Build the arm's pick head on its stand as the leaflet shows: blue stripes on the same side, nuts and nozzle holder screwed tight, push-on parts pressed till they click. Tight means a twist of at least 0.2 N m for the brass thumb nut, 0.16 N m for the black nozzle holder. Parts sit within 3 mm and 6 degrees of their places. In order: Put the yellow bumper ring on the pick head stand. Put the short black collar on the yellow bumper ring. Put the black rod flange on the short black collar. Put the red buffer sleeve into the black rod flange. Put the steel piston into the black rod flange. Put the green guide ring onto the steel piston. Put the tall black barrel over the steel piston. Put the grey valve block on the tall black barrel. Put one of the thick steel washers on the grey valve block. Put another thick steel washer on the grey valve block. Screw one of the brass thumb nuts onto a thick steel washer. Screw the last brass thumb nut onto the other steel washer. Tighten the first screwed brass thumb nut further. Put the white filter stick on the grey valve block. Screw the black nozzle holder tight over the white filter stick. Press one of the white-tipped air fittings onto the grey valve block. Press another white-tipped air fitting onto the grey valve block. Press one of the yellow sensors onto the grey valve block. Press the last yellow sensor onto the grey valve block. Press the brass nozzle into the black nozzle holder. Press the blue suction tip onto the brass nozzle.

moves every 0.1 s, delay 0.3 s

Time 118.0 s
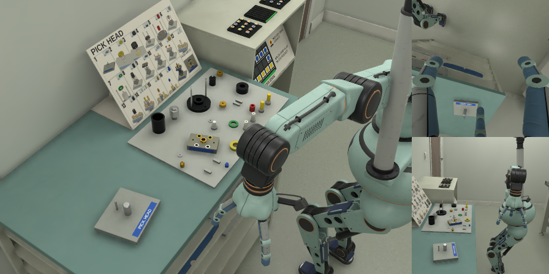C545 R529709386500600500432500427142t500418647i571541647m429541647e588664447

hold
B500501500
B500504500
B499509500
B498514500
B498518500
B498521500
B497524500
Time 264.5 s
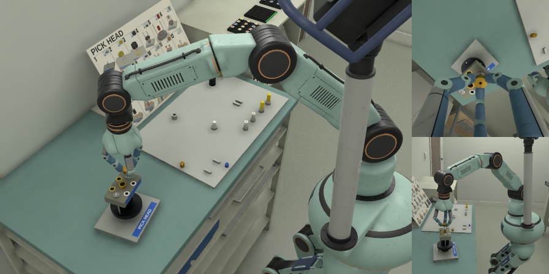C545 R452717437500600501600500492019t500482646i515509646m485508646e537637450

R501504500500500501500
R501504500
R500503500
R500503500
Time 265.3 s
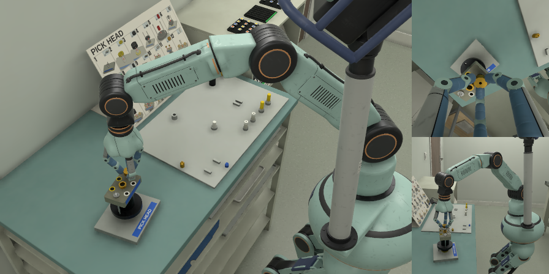C545 R452720437499600501600501492019t500482646i515509646m485508646e537636450

Ri490494495m510496495
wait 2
R500500500500508500500
R500500500500518500500
R500500500500533500500
R500500500500547500500
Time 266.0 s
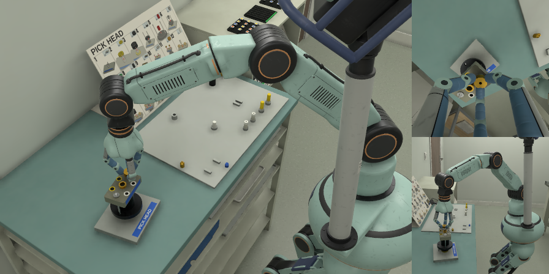C545 R452720437499600501600501492019t500482646i516509646m485508646e537637450

R500500500500552500500
R500500500500555500500
R500501500500555500500
R500501500500555500500t500508496i489496495m508493495
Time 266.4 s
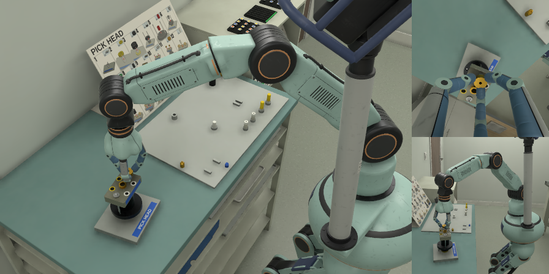C545 R452720437499600501585501448019t500482646i516508646m486509646e537637450

R500500500500554499500
R500500500499555499500
R500500501500555500500
R500500501500553500500
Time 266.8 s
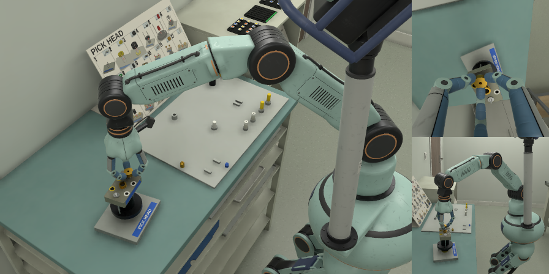C545 R452720437500600502521502402019t500482646i516508646m486509646e536637450

R500500500500553500500
R500500500500554500500
R500500500500555500500
R500500500500554500500
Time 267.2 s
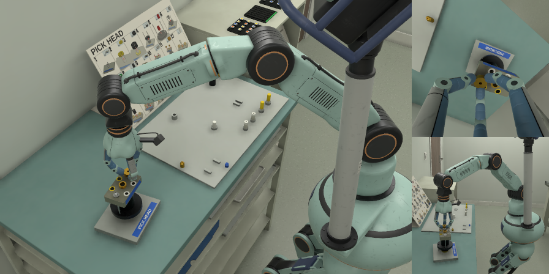C545 R452720437501600500435501424019t500482646i516508646m485508646e536638450

R500500500500553500500
R500500500500555500500
R500500500500555500500
R500500500500554500500
